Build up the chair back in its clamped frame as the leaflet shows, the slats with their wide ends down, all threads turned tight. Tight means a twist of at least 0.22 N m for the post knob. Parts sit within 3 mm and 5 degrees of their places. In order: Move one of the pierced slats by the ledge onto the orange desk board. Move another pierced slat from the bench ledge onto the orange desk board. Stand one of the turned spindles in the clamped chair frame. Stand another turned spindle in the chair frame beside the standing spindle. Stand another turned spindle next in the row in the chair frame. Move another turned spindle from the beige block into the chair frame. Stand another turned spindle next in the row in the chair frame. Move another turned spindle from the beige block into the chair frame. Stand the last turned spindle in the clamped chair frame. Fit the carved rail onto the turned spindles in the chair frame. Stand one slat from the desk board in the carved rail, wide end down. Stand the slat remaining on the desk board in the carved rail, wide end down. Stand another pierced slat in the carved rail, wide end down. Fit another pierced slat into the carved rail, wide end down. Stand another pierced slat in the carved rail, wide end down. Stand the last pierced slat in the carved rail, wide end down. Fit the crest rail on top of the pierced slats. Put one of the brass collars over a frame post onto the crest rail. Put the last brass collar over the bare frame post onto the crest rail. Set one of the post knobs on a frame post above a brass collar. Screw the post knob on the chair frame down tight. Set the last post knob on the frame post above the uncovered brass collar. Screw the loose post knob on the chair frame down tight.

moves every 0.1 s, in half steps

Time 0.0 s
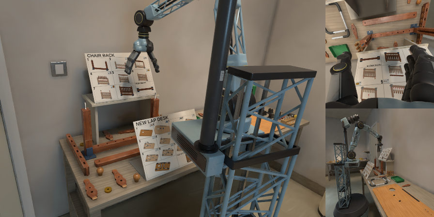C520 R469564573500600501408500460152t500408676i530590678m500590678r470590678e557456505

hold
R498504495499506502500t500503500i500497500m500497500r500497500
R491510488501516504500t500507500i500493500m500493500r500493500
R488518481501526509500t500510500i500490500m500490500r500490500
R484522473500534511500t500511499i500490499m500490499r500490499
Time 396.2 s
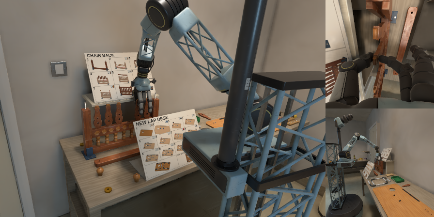C520 R465614568489598517556520420010t500473677i530591678m500507669r470591678e500487461

R500482500
R502466501
R503462499t500489500i500516492m500503496r500516492
R503468499t500484500i500525486m500505494r500521488
R500482500t500483499i500524486m500508493r500522487
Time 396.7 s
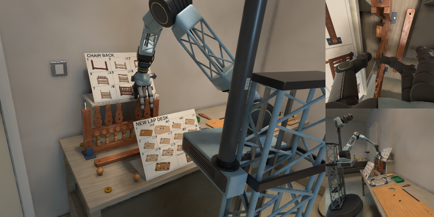C520 R465606568489598517556520420025t500462678i530608669m500511664r470606670e503484459

Ri500517488m500511495r500516489
Rt500493498i500511491m500512497r500512492
Rt500497497i500508494m500512499r500509493
Rt500499496i500505496m500509499r500507495
Rt500501496m500506500
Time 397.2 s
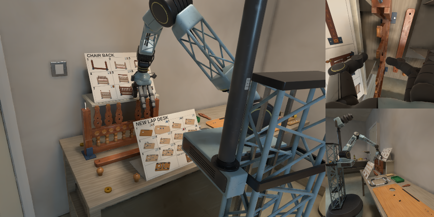C520 R465606568489598517556520420049t500454674i530624658m500527660r470623658e503484459

Rt500501496i500501499
Rt500501496r500501499
Rt500501496
Rt500502496
Rt500502496
Rt500502496
Rt500502496
Rt500502496
Rt500502496
Rt500502496
Rt500502497
Rt500503498
R502498501t500500501m500504500
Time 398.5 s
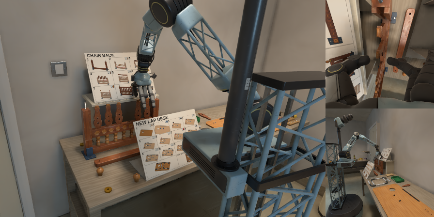C520 R465606568489598517556520420042t500463659i530625657m500528660r470625657e503484459

R515492505500492500500t500498503m500505500
R534484512501480498500t500498501
R552480525502468494500t500500499
R562478535505462491500t500502498
R568482548507456488500t500502498
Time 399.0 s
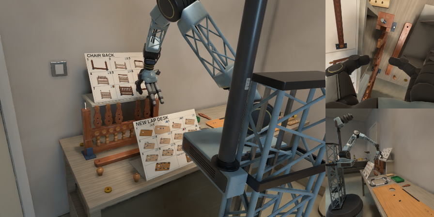C520 R475602573489598516573519434047t500463659i530625657m500533660r470625657e509479464

R571484558505452485500
R570490566506450483500
R568496571507450481500
R564500575508450479500
R560504579506450477500
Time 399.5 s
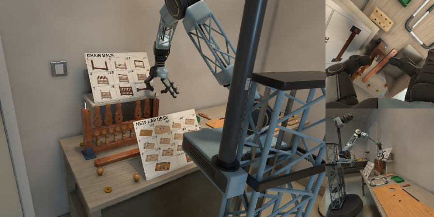C520 R494600591498598519597506476046t500464658i530625657m500533660r470625657e515478478

R559506579504452476500e493522555
R558508581504452476500e495524556
R557510583504452476500e498526557
R559510583504452476500
R559510583503454475500
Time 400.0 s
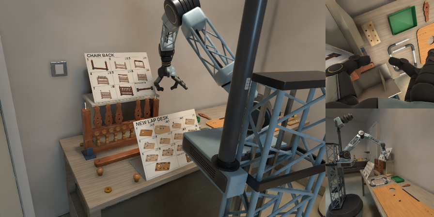C520 R510602613512596524596483523046t500464658i530625657m500533660r470625657e515484494

R559510583501454475500
R561516584500454477500
R565520585499458478500
R565526583501462481500
R564534581503466486500
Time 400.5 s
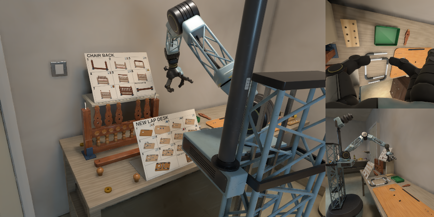C520 R527607637522593529573465559046t500464658i530625657m500533660r470625657e519493513

R566540577505470491500
R567544573506474496500
R566550571506480500500
R565554568509484503500
R564560564512488509500
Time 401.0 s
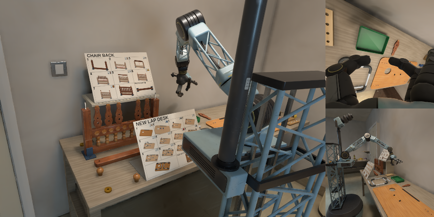C520 R545620657519591537556459572046t500464658i530625657m500533660r470625657e531500531

R562562557512492515500
R563566555513496517500e578522560
R562568557514498520500e576532560
R559570555513496522500e582538562
R562570557513496522500e594542562
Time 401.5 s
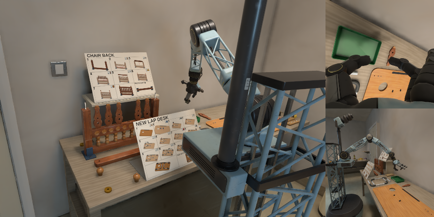C520 R562638673503588547557460572046t500464658i530625657m500533660r470625657e550509548

R565572556513498522500e608546561
R562572557513498522500e617554558
R562568557513498522500e619560554
R562568557514498520500e616570549
R559564554514498520500e615572540
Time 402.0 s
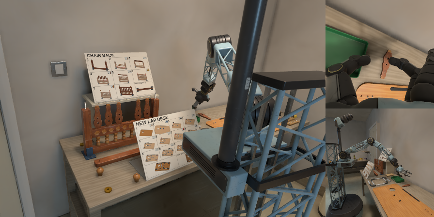C520 R579658689487583555562463570046t500464658i530625657m500533660r470625657e577526563

R554560550512498519500e615576534
R548550543511498517500e614572525
R540542536510498514500e596566516
R531534531509500512500e571558511
R523528523505500510500e549550507
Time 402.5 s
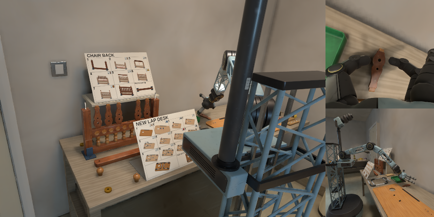C520 R591672699476576561564466568046t500464658i530625657m500533660r470625657e601544569

R512518513504500508500e530532505
R504506506e517512500
hold
R498500499
hold
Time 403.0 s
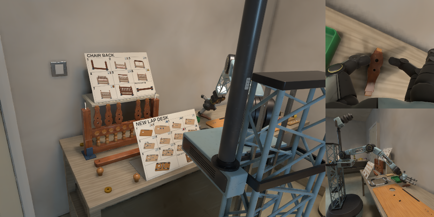C520 R593674701474574562565467568046t500464658i530625657m500533660r470625657e605548569

hold
R503512497
R506524496
R506526496
R504516499
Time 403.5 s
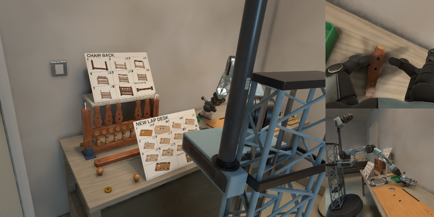C520 R594678701474574562565467568046t500464658i530625657m500533660r470625657e607551570

R505508504
R508504507
R513502517
R516498527
R519500530
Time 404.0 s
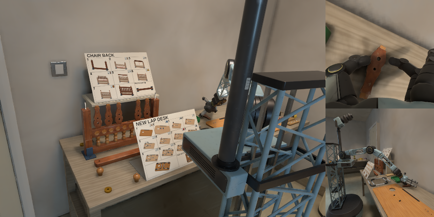C520 R596679704473574562565467568046t500464658i530625657m500533660r470625657e605556571

R521500529501502498500
R522500527
R523498530
R526500529500500500500
R528500527
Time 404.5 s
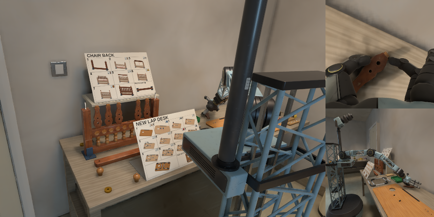C520 R602679712474575561566467568046t500464658i530625657m500533660r470625657e603567572

R527500525
R526500522
hold
R500496500
R495478496
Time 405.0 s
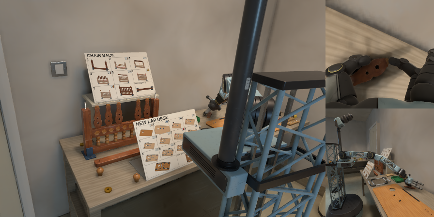C520 R607679716474574562565467568046t500464658i530625657m500533660r470625657e605575572

R498462499
R500470500
hold
R500500500
hold
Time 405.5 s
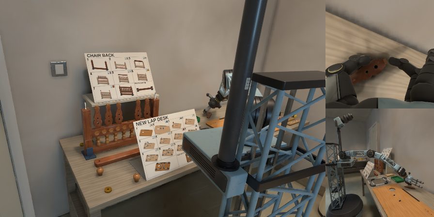C520 R606674716474574562566466568046t500464658i530625657m500533660r470625657e604569572

hold
hold
R499496496501492492500t500502500m500496500
R499492491502484484500t500503500m500495500
R498486489503478475500t500503500
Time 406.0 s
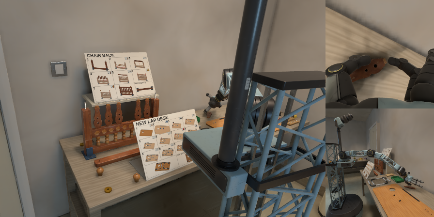C520 R606673715475575561559462571042t500465658i530625657m500531660r470625657e604567572

R499486485503472469500t500503500
R498482482502466465500t500503499i500499501m500498499r500499501
R497480480500462464500t500502500i500500501m500500499r500499500
R497482480498460463500m500501500r500499500e468472499
R499486478499460461500m500501500r500501499
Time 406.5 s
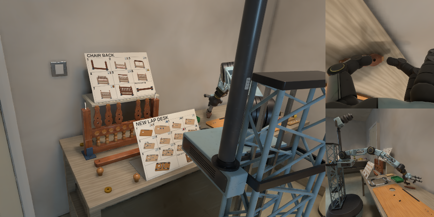C520 R606668710481581555519448583036t500469658i530625657m500528660r470623658e599558572

R499488480500460464500
R501490481498458465500i500501499
R499494480498458465500
R496496482498458465500
R497500480495458466500
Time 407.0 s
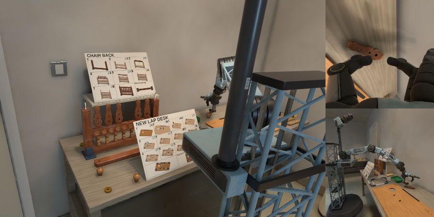C520 R606666705489587549467450580037t500469658i530623658m500529660r470625656e594552571

R501506479495456466500
R499512480495456468500
R499512480494456470500
R499516480494456470500
R499520480494456470500
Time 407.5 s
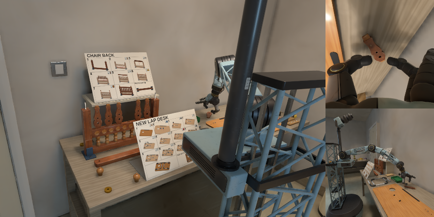C520 R606669700497591541425470559037t500469658i530623658m500529660r470625656e590551571

R498518482492460474500
R499516485491464478500
R501514485492468480500
R500514487494474483500
R497510490496480488500
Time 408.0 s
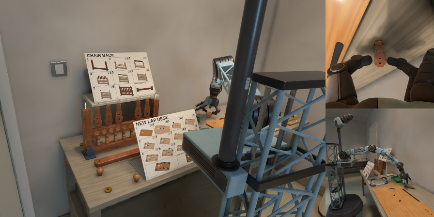C520 R606674695504594535405492531037t500469658i530623658m500529660r470625656e587552571

R498508493497484490500
R501504496498490495500
R501502498
hold
hold
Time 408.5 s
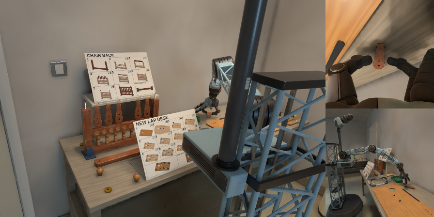C520 R606675694505594534403496524037t500469658i530623658m500529660r470625656e587553571

R499516502
R499532504500502500500
R499538504e490534503
R499526504e494528504
R497514501
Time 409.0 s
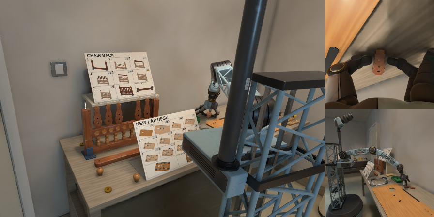C520 R606682695505594534403497524037t500469658i530623658m500529660r470625656e586559572

hold
hold
hold
R500502500
R500504500
